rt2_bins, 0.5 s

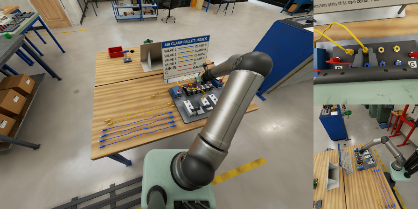R 680 -191 87, 51 16 -84, 29 -96 0, 13. Base. Head 0 55. Camera 3 151 713, 58 0 -82, 0 -100 0

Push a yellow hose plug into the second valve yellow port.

0 128 128 118 128 128 128 254 128 128 128 128 128
